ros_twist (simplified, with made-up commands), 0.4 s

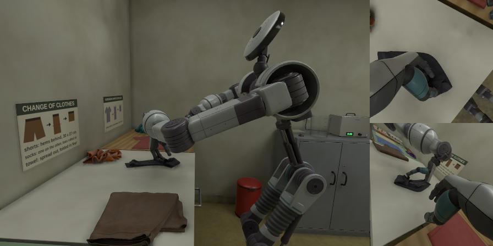R 550 -343 945, 24 25 -94, 67 65 35, 46, tips 22 25 153, 30 91 154, 6 91 154. L 596 -110 887, -69 36 -63, -56 29 78, 35, tips 21 -29 153, 30 -86 155, 6 -84 154. Base. Camera 429 1073 1291, 5 -99 -16, -100 -5 2

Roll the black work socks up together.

right_twist: {linear: {x: 0.000, y: 0.000, z: 0.000}, angular: {x: 0.00, y: 0.00, z: 0.00}}
right_gripper: {position: 0.045}
right_thumb: {thumb_x: 0.000, thumb_y: 0.000, thumb_z: 0.000}
right_index: {index_x: 0.000, index_y: 0.000, index_z: 0.000}
right_middle: {middle_x: 0.000, middle_y: 0.000, middle_z: 0.000}
left_twist: {linear: {x: 0.021, y: -0.012, z: 0.007}, angular: {x: -0.06, y: -0.12, z: -0.01}}
left_gripper: {position: 0.035}
left_thumb: {thumb_x: 0.001, thumb_y: -0.004, thumb_z: -0.001}
left_index: {index_x: 0.000, index_y: 0.003, index_z: 0.000}
left_middle: {middle_x: 0.000, middle_y: 0.000, middle_z: 0.000}
cmd_vel: {linear: {x: 0.000, y: 0.000}, angular: {z: 0.000}}
